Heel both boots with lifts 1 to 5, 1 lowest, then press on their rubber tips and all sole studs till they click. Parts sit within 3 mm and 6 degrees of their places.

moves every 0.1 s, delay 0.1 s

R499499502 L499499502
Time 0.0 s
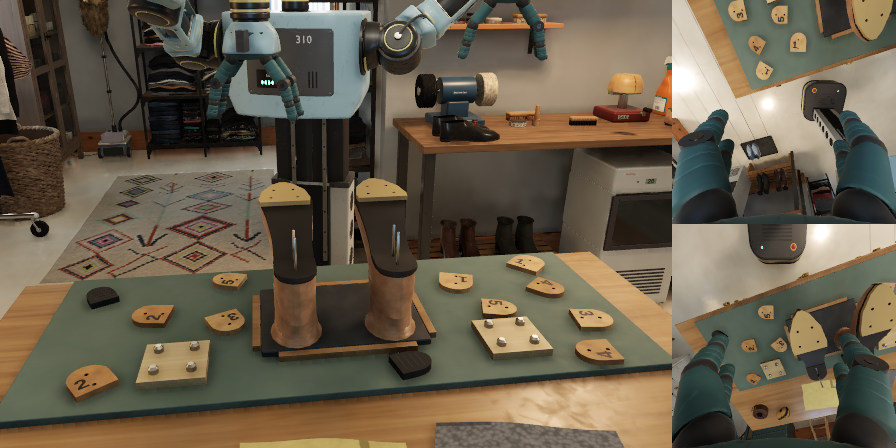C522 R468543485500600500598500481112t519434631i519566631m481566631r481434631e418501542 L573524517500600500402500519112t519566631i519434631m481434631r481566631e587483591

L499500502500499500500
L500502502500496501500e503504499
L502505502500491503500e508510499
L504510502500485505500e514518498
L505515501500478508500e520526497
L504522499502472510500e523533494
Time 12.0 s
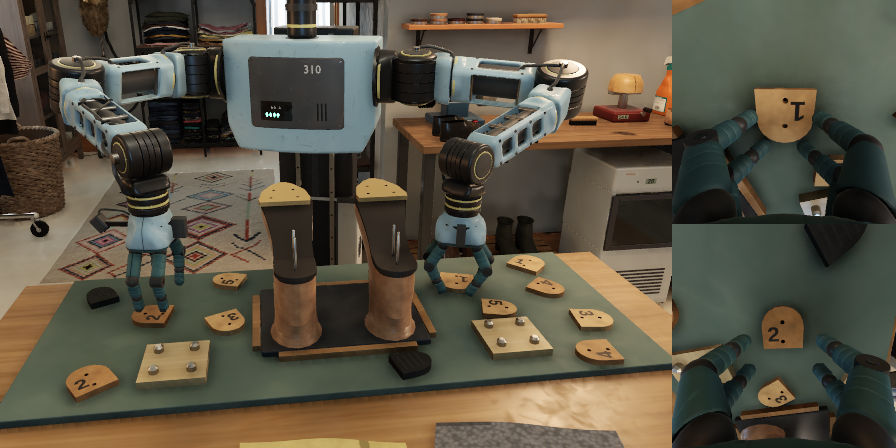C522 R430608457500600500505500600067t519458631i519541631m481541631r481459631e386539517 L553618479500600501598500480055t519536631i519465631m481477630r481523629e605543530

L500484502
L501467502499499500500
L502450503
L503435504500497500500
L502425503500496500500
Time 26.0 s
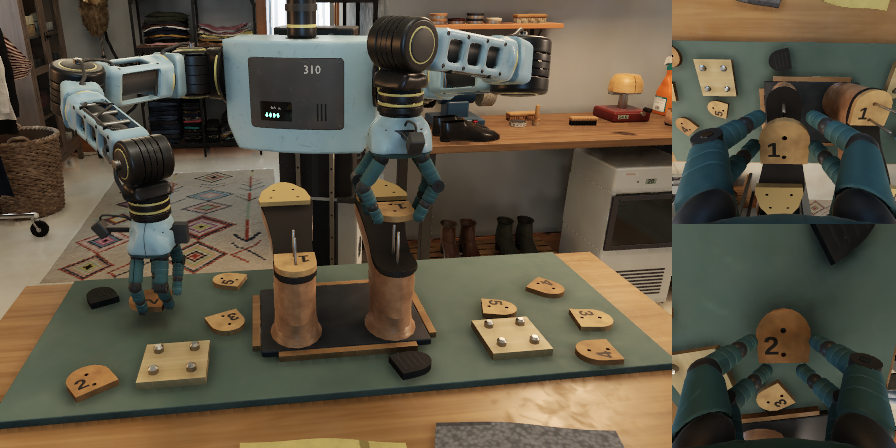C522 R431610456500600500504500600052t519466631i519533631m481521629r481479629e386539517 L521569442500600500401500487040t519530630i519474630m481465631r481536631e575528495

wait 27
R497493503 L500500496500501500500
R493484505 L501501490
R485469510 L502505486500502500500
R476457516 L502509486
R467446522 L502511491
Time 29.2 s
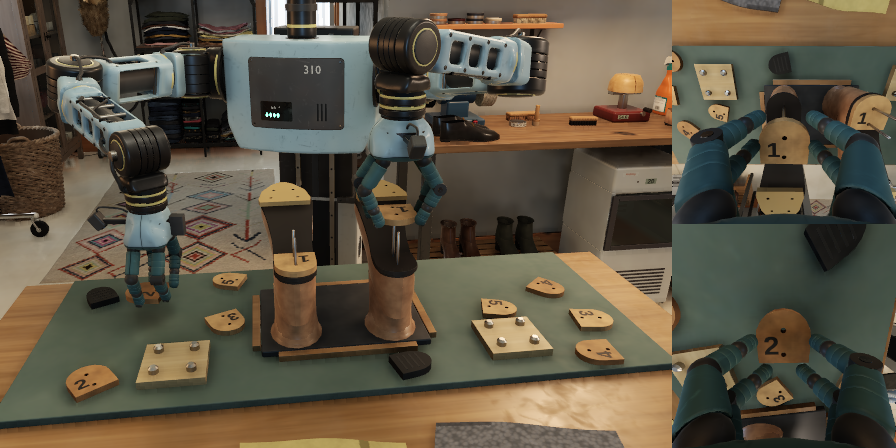C522 R430607457500600500504500600052t519466631i519533631m481521629r481479629e384537519 L521570440500600500401500488040t519530630i519474630m481465631r481536631e573528494

R460438526e469476533 L500510497
R456435529e471476535 L500507501
R455434530e474478536
R456439529e478484534
R460446527e483487530
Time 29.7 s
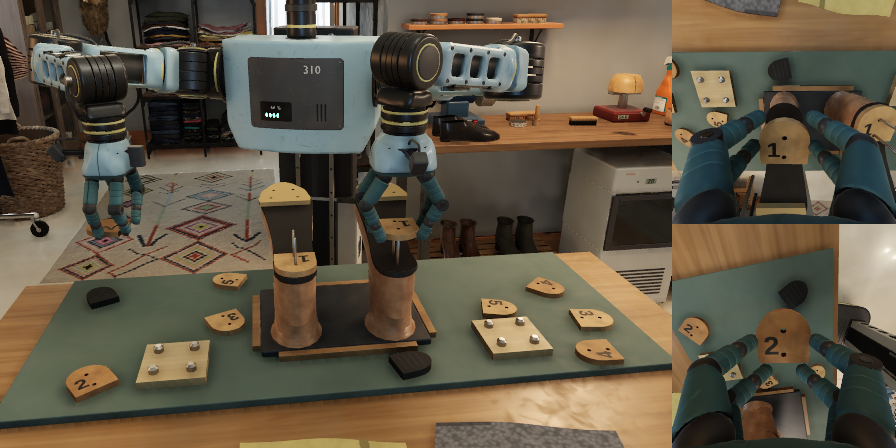C522 R413581468500600499504501600051t519466631i519533631m481521629r481479629e371528533 L522574436500600500401500489040t519530630i519474630m481465631r481536631e572529493

R466458523
R474469518
R482482513
R489492508
hold
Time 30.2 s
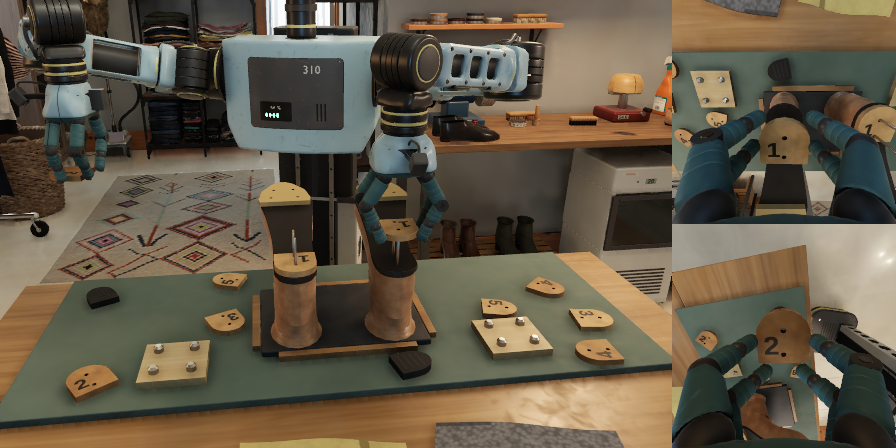C522 R399563477500600500504500600051t519466631i519533631m481521629r481479629e365524544 L522574436500600500401500489040t519530630i519474630m481465631r481536631e572529493

R498499502
hold
hold
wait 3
R502500501 L501499501
hold
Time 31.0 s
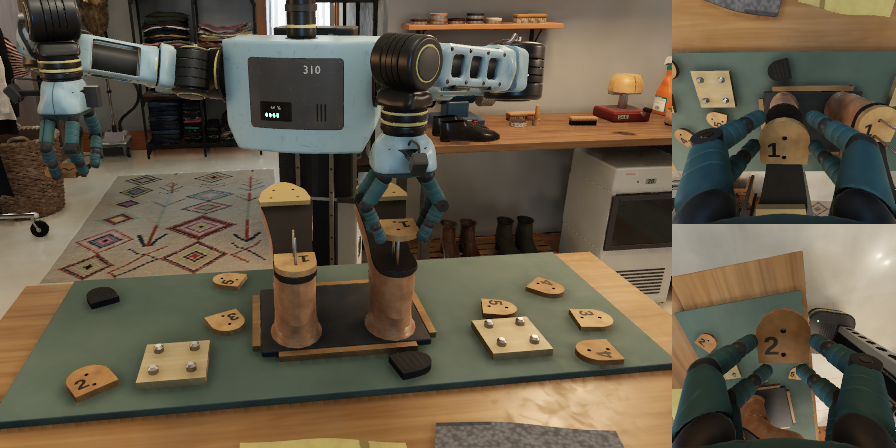C522 R397563478500600500504500600051t519466631i519533631m481521629r481479629e364524545 L522574436500600500401500489040t519530630i519474630m481465631r481536631e572529493

hold
L501500501
hold
hold
hold
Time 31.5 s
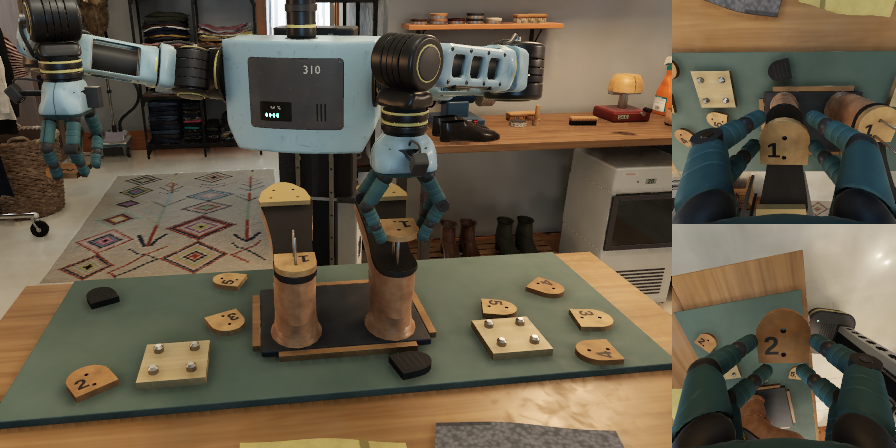C522 R398563478500600500504500600051t519466631i519533631m481521629r481479629e364524545 L522574436500600500401500489040t519530630i519474630m481465631r481536631e572529493

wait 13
L501504501
L501510502
L501518502
L500523501
L500524501
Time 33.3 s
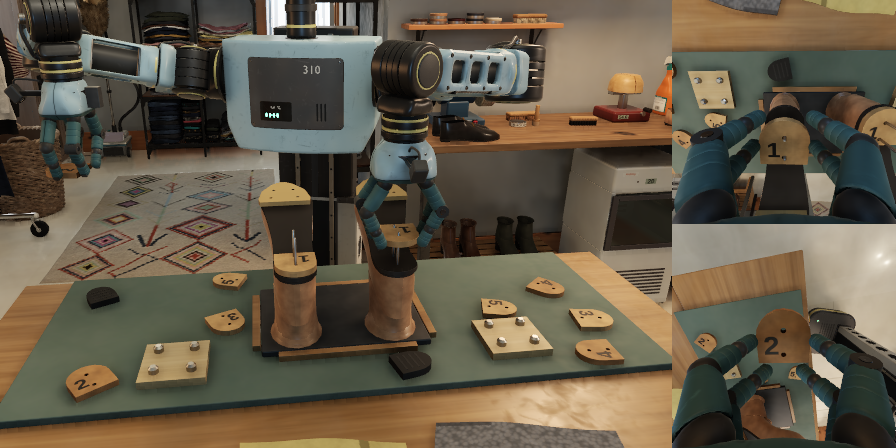C522 R398563478500600500504500600051t519466631i519533631m481521629r481479629e364524545 L522577436500600500401500489040t519530630i519474630m481465631r481536631e573531493

L501520501m500510499
L501513501t500502500i500496500m500506499r500493499
Lt500507501i500490501m500499500r500500501
L500496501t500510501i500486501m500494500r500504500
L501485503m500494500r500505500
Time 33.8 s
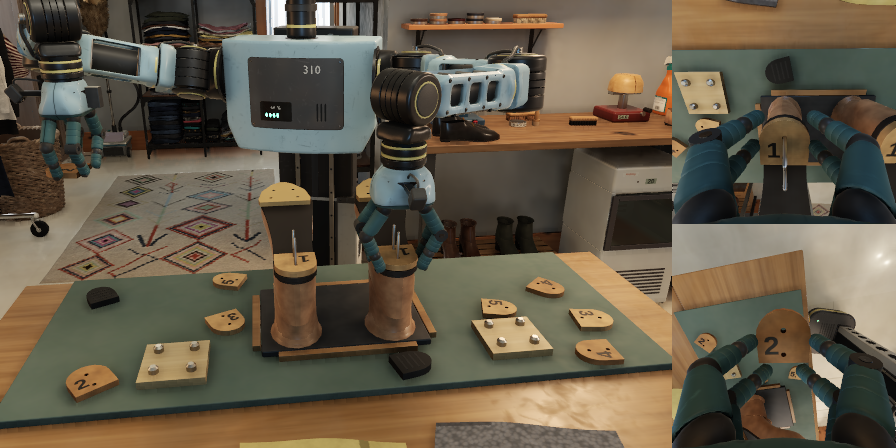C522 R398563478500600500504500600051t519466631i519533631m481521629r481479629e364524545 L522585436500600500401500489046t519533631i519470630m481465631r481537631e573534493

L507470511t500505500m500494500
L514459522m500497500
L520454532m500499500r500501500e524483518
L524455538i500499500
L522464536
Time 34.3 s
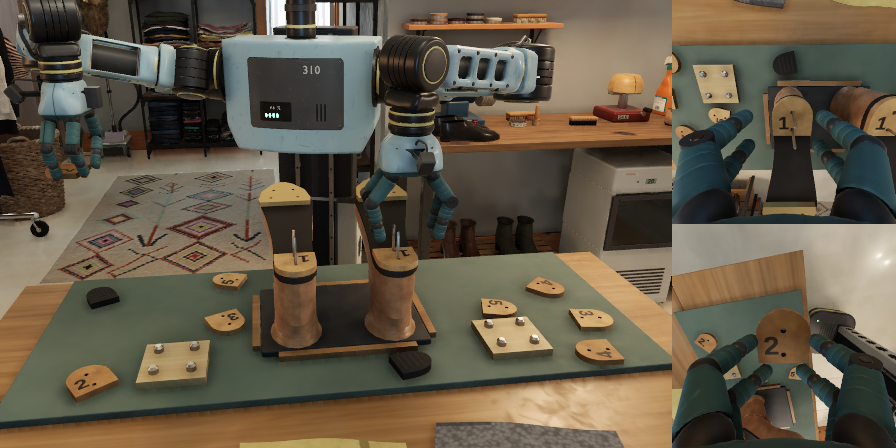C522 R398563477500600500504500600051t519466631i519533631m481521629r481479629e364524545 L526573442500600499401500489065t519541631i519460631m481459631r481541631e578530497

L519474530
L512487520
L507495512
L503500506
hold
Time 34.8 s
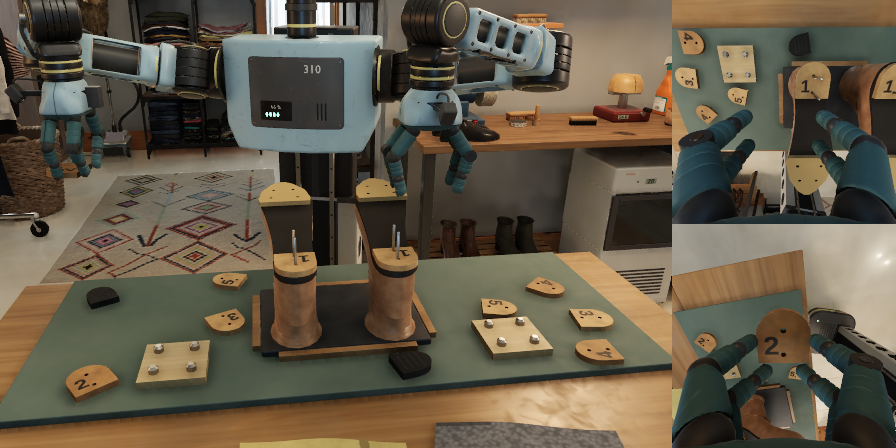C522 R398563478500600500504500600051t519466631i519533631m481521629r481479629e364524545 L533563453500600499401500489066t519541631i519459631m481459631r481541631e587527504

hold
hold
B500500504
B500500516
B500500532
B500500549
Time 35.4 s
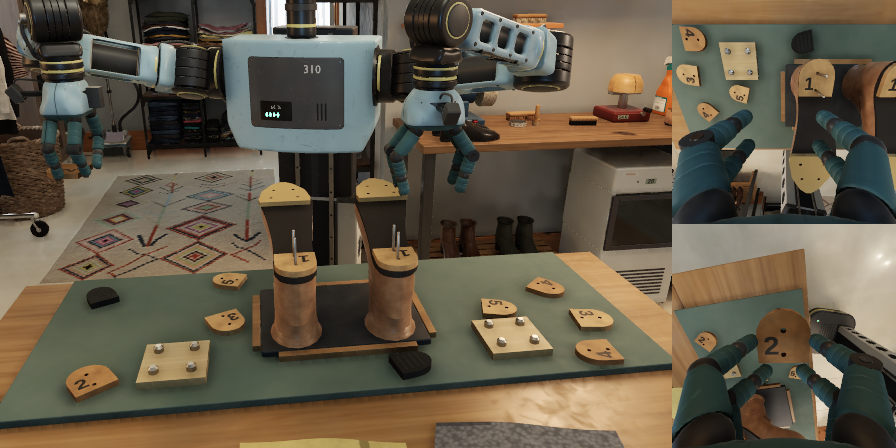C522 R398563477500600500503500600051t519466631i519533631m481521629r481479629e365524543 L534563454500600500401500489066t519541631i519459631m481459631r481541631e588527506

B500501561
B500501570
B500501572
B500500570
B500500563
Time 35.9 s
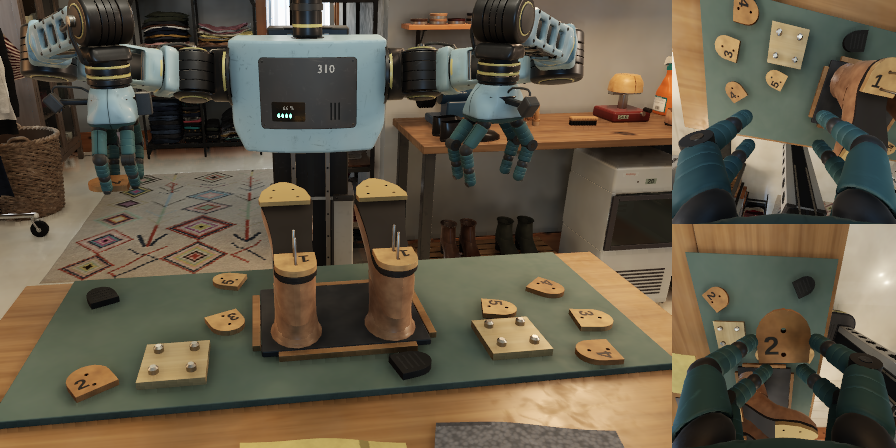C522 R421563462500600500483500599051t519466631i519533631m481521629r481479629e376524518 L558563466500600500405500469066t519541631i519459631m481459631r481541631e602527530

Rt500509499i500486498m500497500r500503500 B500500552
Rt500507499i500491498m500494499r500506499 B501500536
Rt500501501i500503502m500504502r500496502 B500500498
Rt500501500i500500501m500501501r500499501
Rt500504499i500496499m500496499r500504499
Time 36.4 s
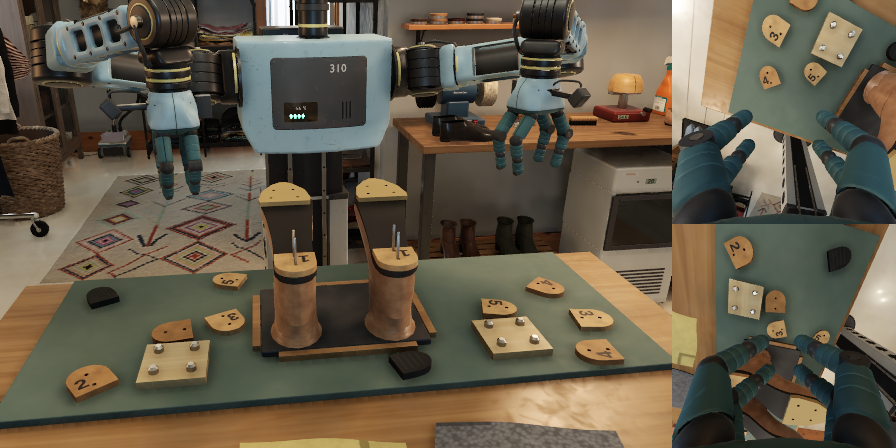C522 R443563452499600500466500594025t519477630i519519629m481518629r481482629e387524502 L578563480500600500412500453066t519541631i519459631m481459631r481541631e609527547

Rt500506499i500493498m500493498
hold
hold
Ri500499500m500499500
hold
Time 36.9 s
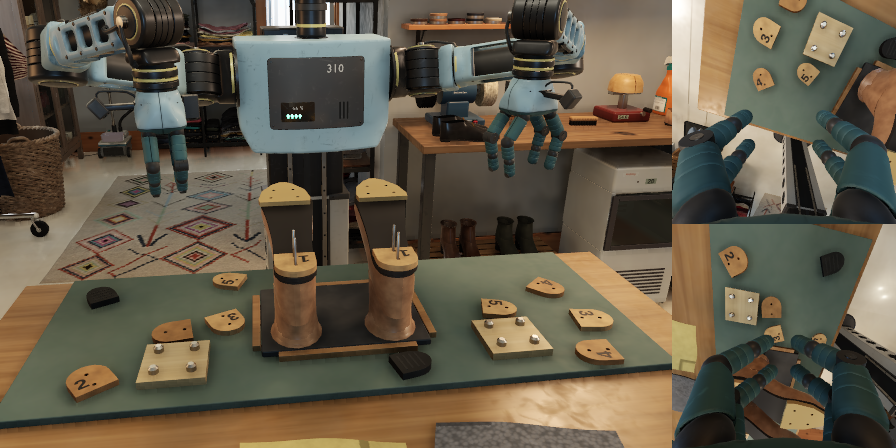C522 R439563453500600500469500595017t519482630i519515628m481515629r481485629e385524504 L575563478500600500411500455066t519541631i519459631m481459631r481541631e608527544

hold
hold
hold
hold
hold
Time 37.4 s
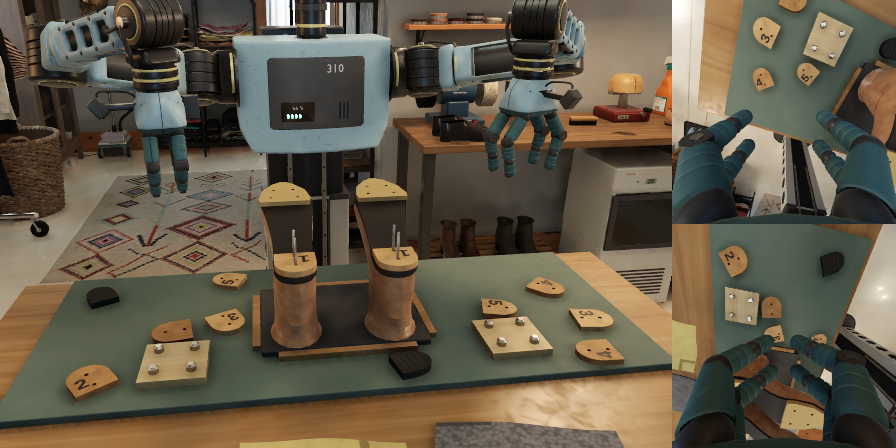C522 R440563453500600500468500595016t519482630i519514628m481514629r481485629e385524504 L575563478500600500411500455066t519541631i519459631m481459631r481541631e608527545

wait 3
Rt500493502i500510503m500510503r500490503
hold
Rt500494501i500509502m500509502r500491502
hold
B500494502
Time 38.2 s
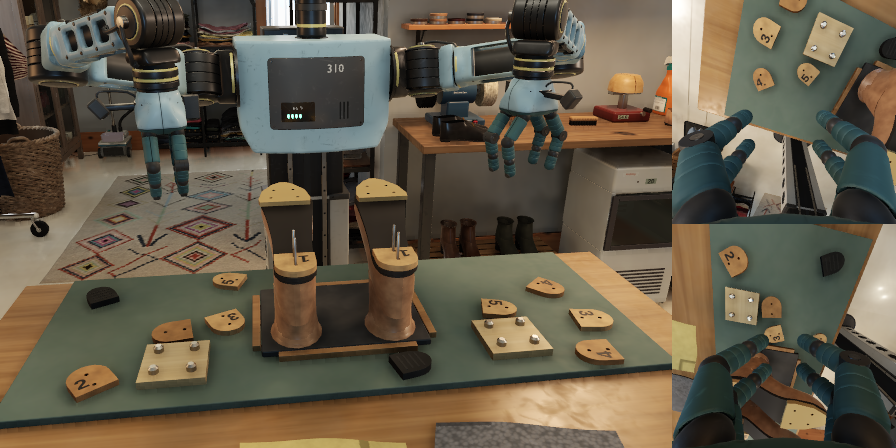C522 R440563453500600500468500595030t519476631i519523631m481523631r481477631e385524504 L575563478500600500411500455066t519541631i519459631m481459631r481541631e608527544

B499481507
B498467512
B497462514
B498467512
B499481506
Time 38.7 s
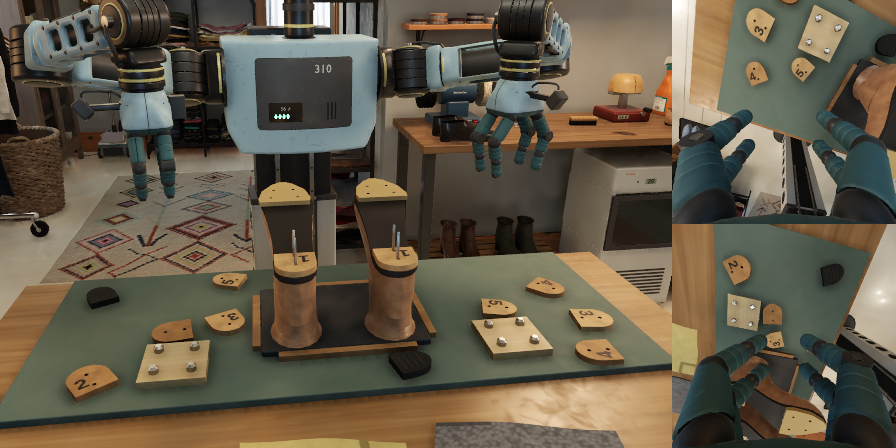C522 R435563451499600500466500594033t519475631i519525631m481525631r481475631e376524501 L570563479500600500412500453066t519541631i519459631m481459631r481541631e598527546

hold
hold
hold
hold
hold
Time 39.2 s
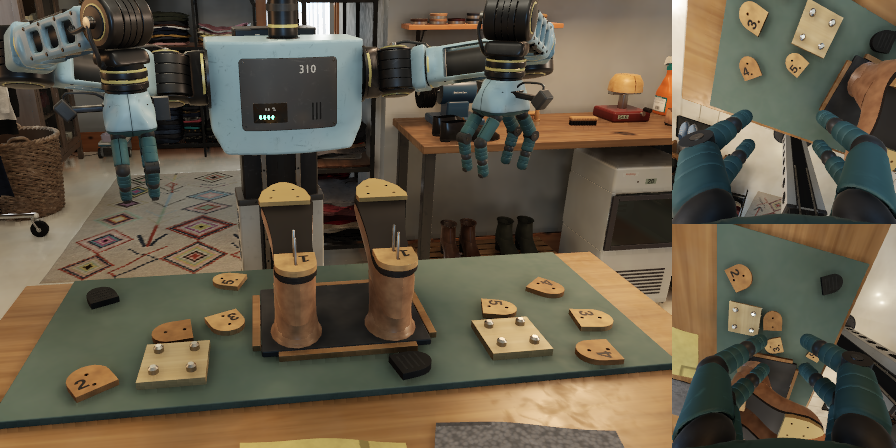C522 R431563450499600500465500594033t519475631i519525631m481525631r481475631e373524498 L565564480500600500412500452066t519541631i519459631m481459631r481541631e594527547

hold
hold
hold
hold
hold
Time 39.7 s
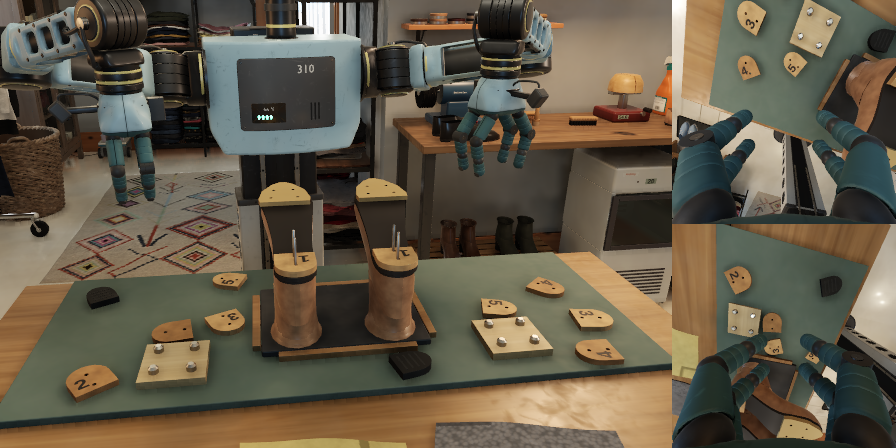C522 R429563449500600500465500594033t519475631i519525631m481525631r481475631e373524499 L563563479500600500412500452066t519541631i519459631m481459631r481541631e594527547

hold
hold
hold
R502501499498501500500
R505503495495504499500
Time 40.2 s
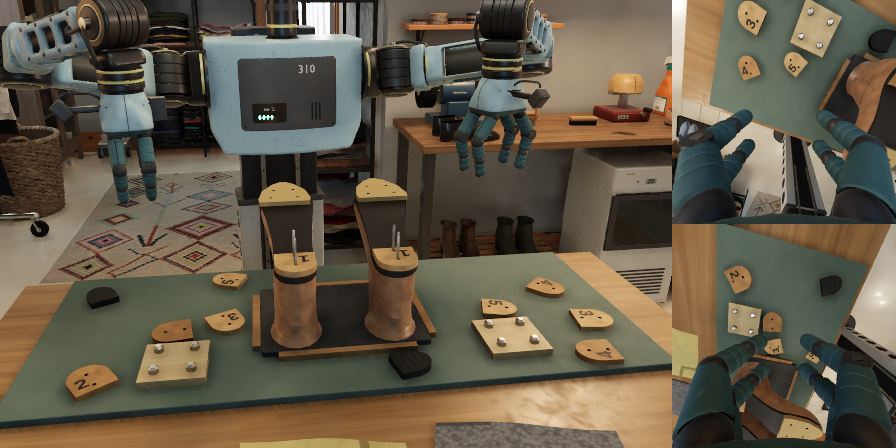C522 R429563450500600500465500594033t519475631i519525631m481525631r481475631e373524499 L563563479500600500412500452066t519541631i519459631m481459631r481541631e594527547

R509506490490508498500
R514507485486512495500
R521508480481515492500
R528507476476518487500
R537503473472519481500
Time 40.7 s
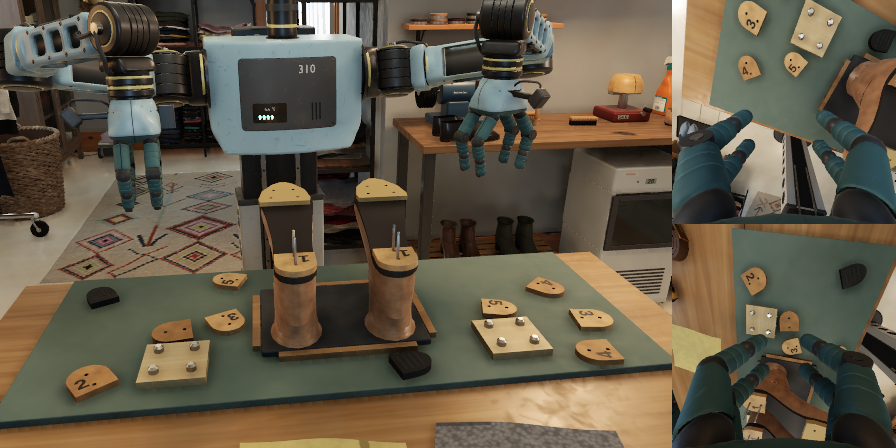C522 R434566444503599485477515596033t519475631i519525631m481525631r481475631e372525498 L563563479500600500412500452066t519541631i519459631m481459631r481541631e594527547

R546496473470517474500
R554487476469512467500
R559477482470506461500
R559467489470497458500
R554458495470487459500
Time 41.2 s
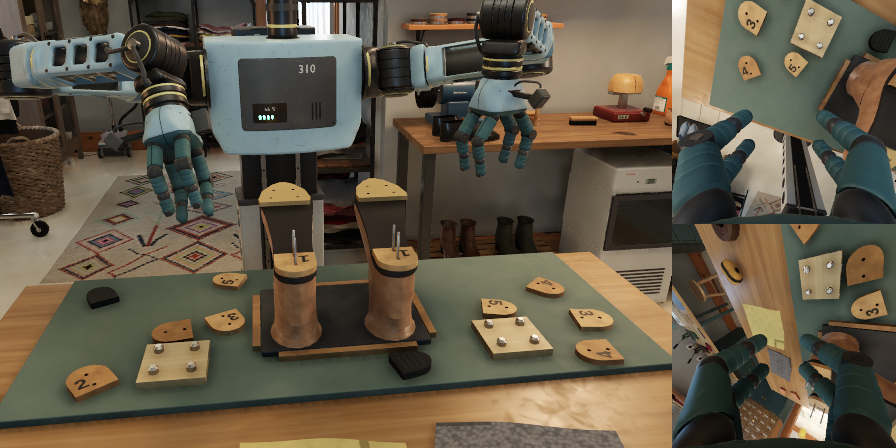C522 R454563432529577444512555582033t519475631i519525631m481525631r481475631e371529499 L563563479500600500412500452066t519541631i519459631m481459631r481541631e594527547

R543451500468479464500
R527448504464473472500
R510449507457470481500
R495452511450470489500
R485458519444471495500
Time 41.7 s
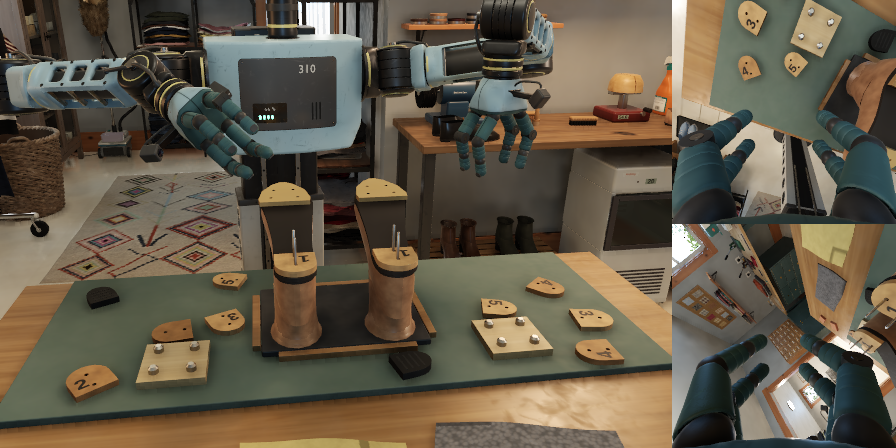C522 R472542430574522436525580555034t519475631i519525631m481525631r481475631e365537504 L564563479500600500412500452066t519541631i519459631m481459631r481541631e594527547

R483466531441470499500
R488477548443466503500e491506511
R497494564449458509500e498504501
R506516573460452519500e506500491
R508537569472451531500e513494482
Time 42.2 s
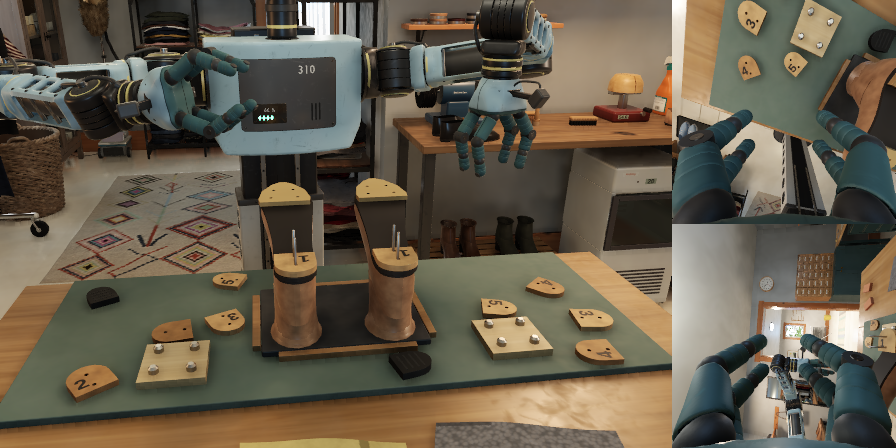C522 R468528446596483479514598488034t519475631i519525631m481525631r481475631e360539510 L563563479500600500412500452066t519541631i519459631m481459631r481541631e594528547

R503554555482458543500e518489477
R493561535488468552500e521484476
R480561515491479557500e522482477
R469555497491490559500e522482479
R460545483490499557500e522482481
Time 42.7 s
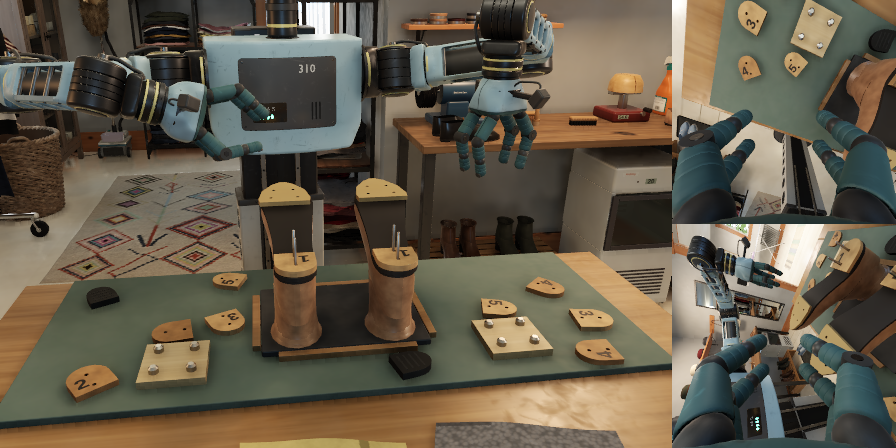C522 R468550468585541533473587460034t519475631i519525631m481525631r481475631e366535503 L563563479500600500412500452066t519541631i519459631m481459631r481541631e594527547

R456533474488506554500e521480484
R454520469487512549500e519481487
R456508467486515544500e517484489
R460500469486516537500e515486491
R466494474487515531500e514488492
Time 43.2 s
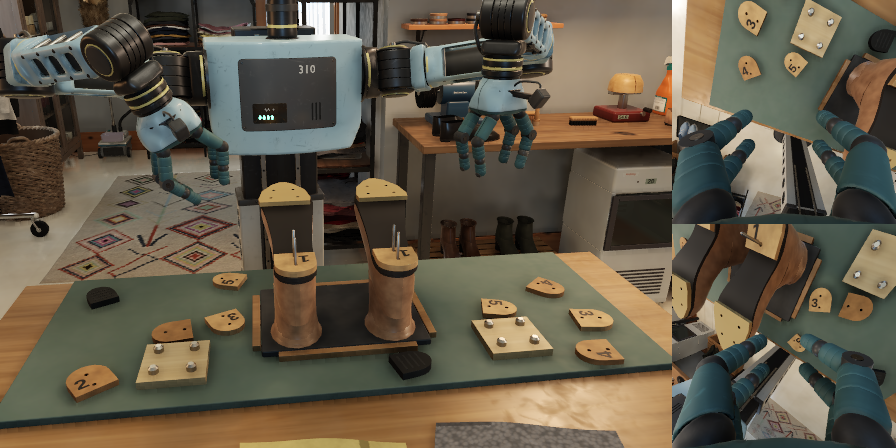C522 R451565459538590521422544454034t519475631i519525631m481525631r481475631e373528497 L563563479500600500412500452066t519541631i519459631m481459631r481541631e594527547

R472491479488513524500
R479491485491511517500
R487494491494507511500
hold
R498498499
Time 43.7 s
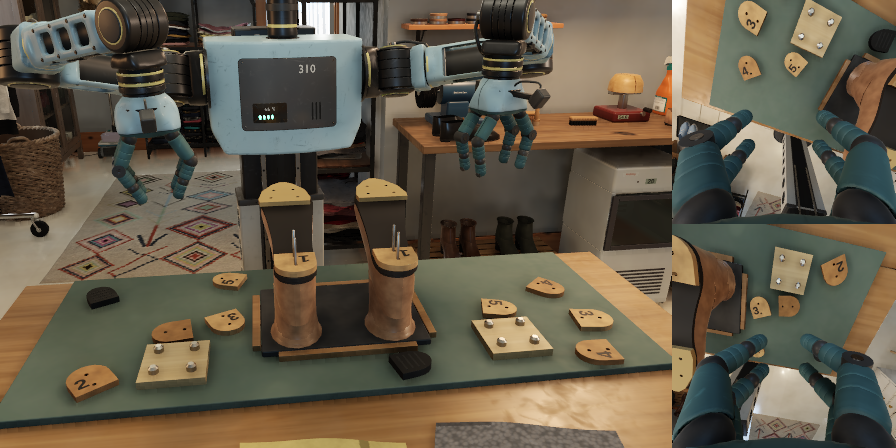C522 R437563449503600502405504468034t519475631i519525631m481525631r481475631e377523495 L563563479500600500412500452066t519541631i519459631m481459631r481541631e594527547

hold
hold
hold
R499504501t500494500i500506500m500506500r500494500
R499512501
R499529501t500483500i500517500m500517500r500483500
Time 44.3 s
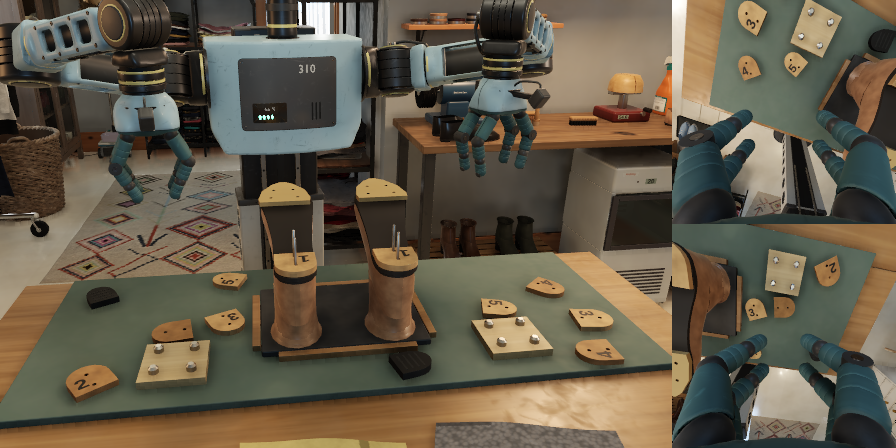C522 R436563448500600500405500470036t519474631i519526631m481526631r481474631e378523495 L563563479500600500412500452066t519541631i519459631m481459631r481541631e594527547

R499546501i500515500m500515500
R499564502499500500500
R499573502
R499574502
R499567502
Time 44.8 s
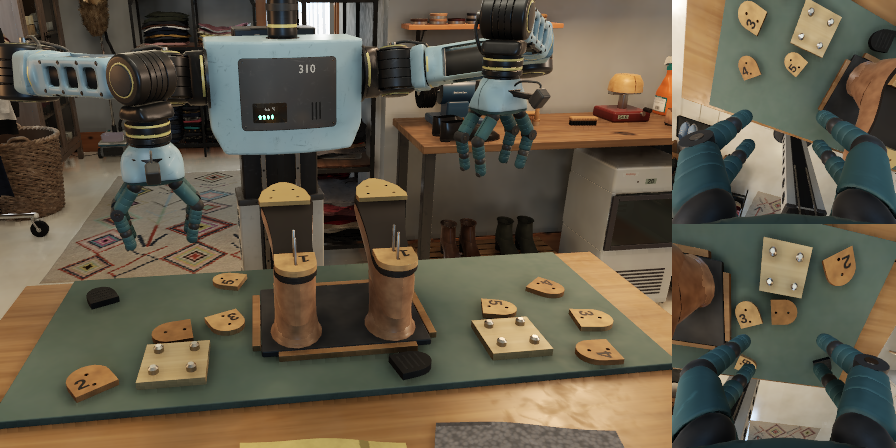C522 R436584448500600500405500470069t519457631i519542631m481542631r481458631e376530495 L563563479500600500412500452066t519541631i519459631m481459631r481541631e594527547

R499554502r500499500
R500541501
R500526501
R500515501
R499507501
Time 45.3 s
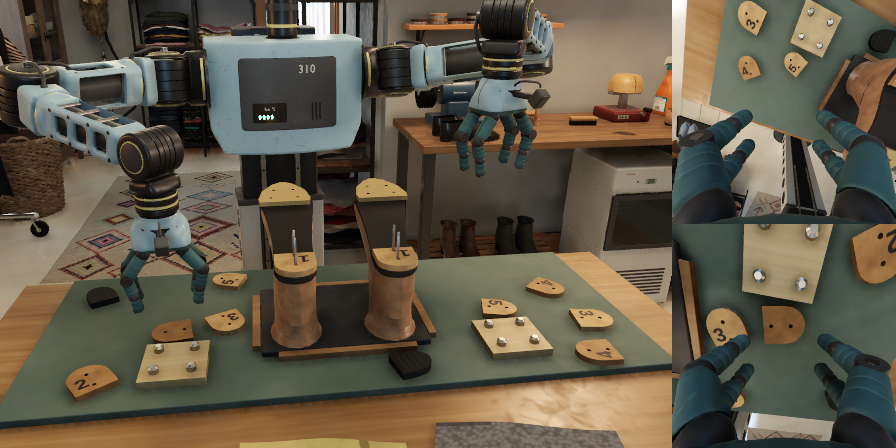C522 R436605448500600500405500470070t519457631i519543631m481543631r481457631e376538494 L563563479500600500412500452066t519541631i519459631m481459631r481541631e594527547

R499502501
hold
R500499501
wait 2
R499504501t500501500i500499500m500499500r500501500e501498500
R499510501
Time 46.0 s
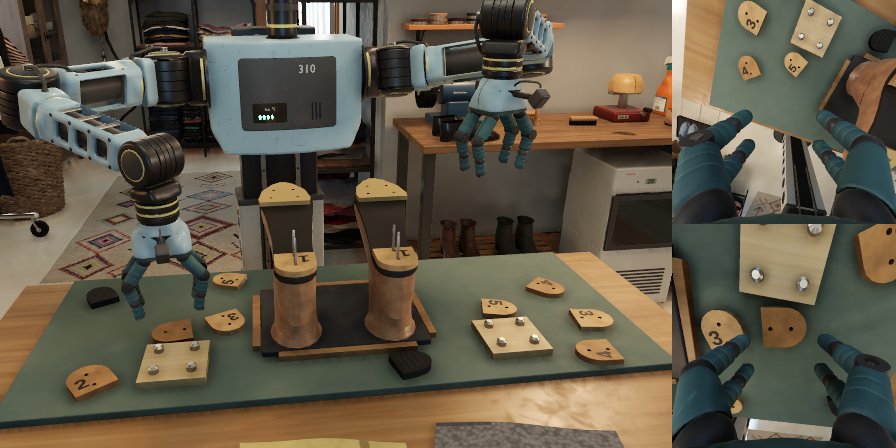C522 R436608448500600500405500470070t519457631i519543631m481543631r481457631e376539494 L563563479500600500412500452066t519541631i519459631m481459631r481541631e594527547

R499518501500501500500
R500522501
R499522501
R499518501
R499511501
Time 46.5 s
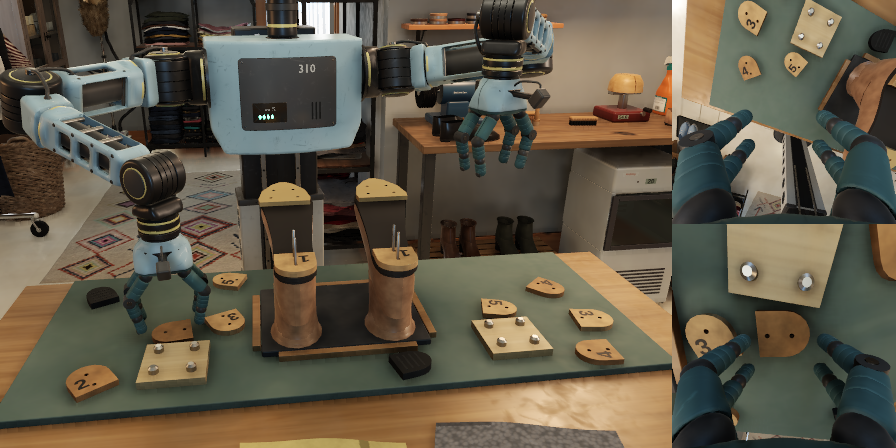C522 R436615448500600500404500471068t519458631i519542631m481542631r481458631e377541493 L563563479500600500412500452066t519541631i519459631m481459631r481541631e594527547

hold
Rt500506500i500494500m500494500r500506500
Rt500512500i500488500m500488500r500512500
R500502501t500512500
Rt500512500i500488500m500488500r500512500
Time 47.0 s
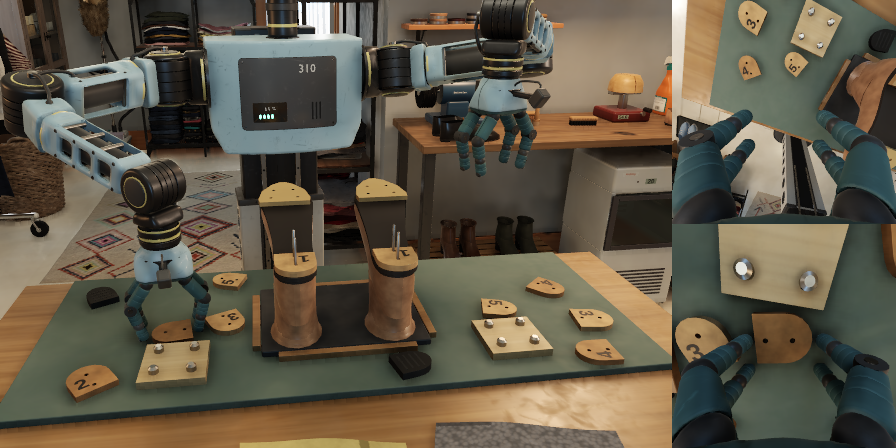C522 R436618448500600500404500471062t519462631i519539631m481541631r481460631e377542493 L564563480500600500412500452066t519541631i519459631m481459631r481541631e594527547

Rt500501500i500499500m500496500r500504500
Rt500504499i500493499m500496499r500504499
Rt500507499i500487498m500493499r500506499
Rr500507499
Rt500509499i500487498m500494499r500507499
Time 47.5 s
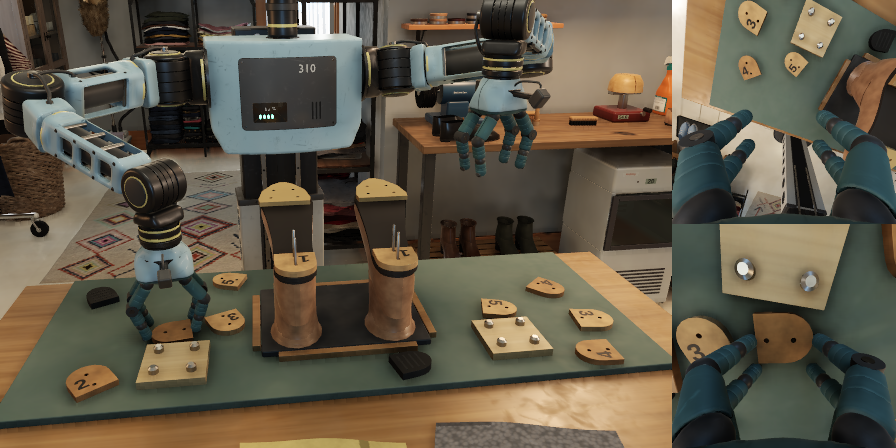C522 R436618448500600500404500471055t518465631i519536631m481532631r481468631e377542493 L564563480500600500412500452066t519541631i519459631m481459631r481541631e594527547

Ri500487498m500497500r500507499
hold
Rm500496500
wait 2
R499501501
R499496501
R499489501
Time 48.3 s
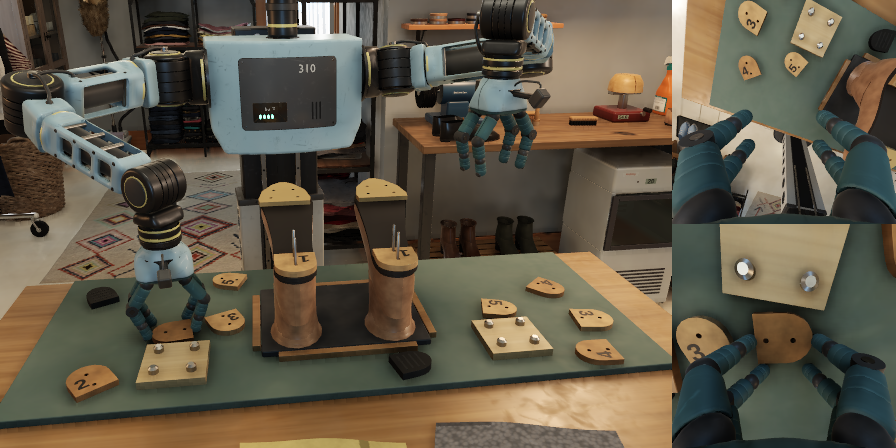C522 R436618448500600500404500471055t518465631i519536631m481528631r481476630e377542493 L564563480500600500412500452066t519541631i519459631m481459631r481541631e594527547

R499481501
R500476501
R500481502
hold
hold
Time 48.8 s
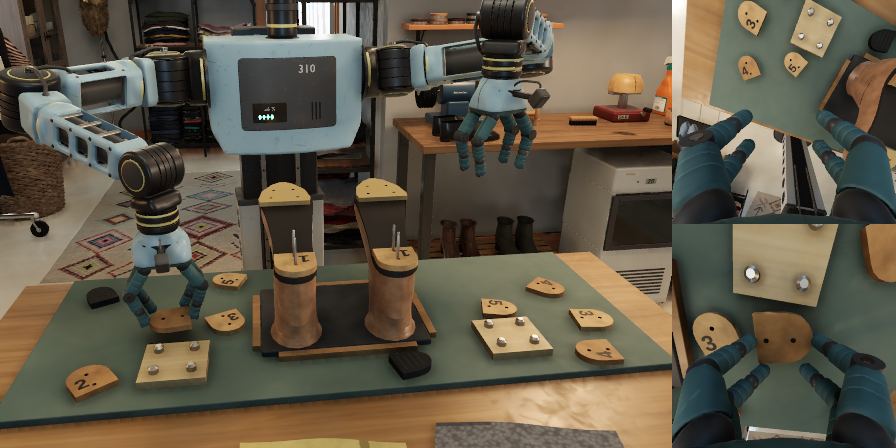C522 R436611448500600499404500471054t518465631i519536631m481525630r481476630e376539494 L563563479500600500412500452066t519541631i519459631m481459631r481541631e594527547

hold
hold
hold
R495495499500501500500
R489492497500505500500
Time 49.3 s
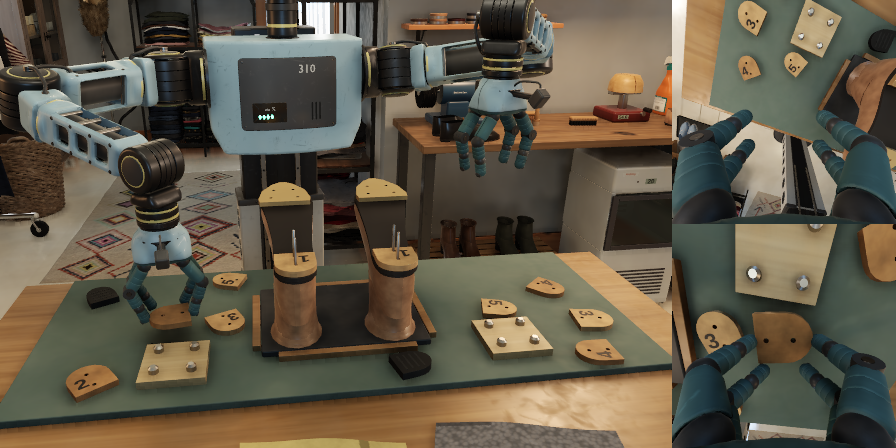C522 R436610448500600500404500471054t518465631i519536631m481525630r481476630e376539494 L563563479500600500412500452066t519541631i519459631m481459631r481541631e594527547

R482491495500517500500
R478493494500530500500
R475495494500542500500
R475497493500550500500e492497508
R475498493500554500500
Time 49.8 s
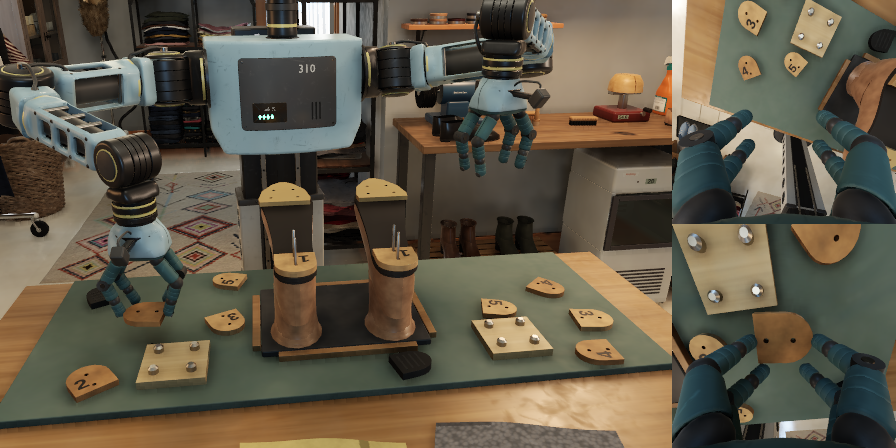C522 R428607445500600500400500507054t518465631i519536631m481525630r481476630e373539496 L563563479500600500412500452066t519541631i519459631m481459631r481541631e594527547

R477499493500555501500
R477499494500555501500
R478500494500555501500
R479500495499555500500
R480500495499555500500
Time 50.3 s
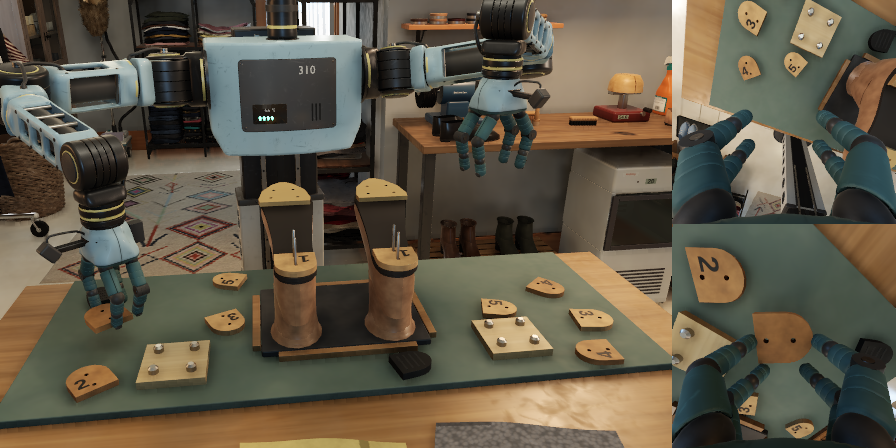C522 R418607442500600500438500578054t518465631i519536631m481525630r481476630e369539499 L563563479500600500412500452066t519541631i519459631m481459631r481541631e594527547

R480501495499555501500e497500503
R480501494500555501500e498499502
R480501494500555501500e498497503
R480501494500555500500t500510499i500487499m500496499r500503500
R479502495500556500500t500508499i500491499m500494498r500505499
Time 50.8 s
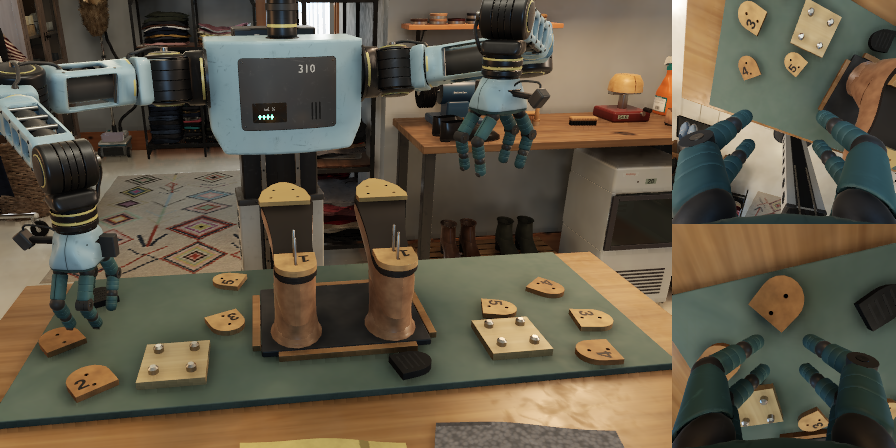C522 R409608439499600500515500599037t518473630i519526630m481525630r481476630e367539502 L563563479500600500412500452066t519541631i519459631m481459631r481541631e594527547

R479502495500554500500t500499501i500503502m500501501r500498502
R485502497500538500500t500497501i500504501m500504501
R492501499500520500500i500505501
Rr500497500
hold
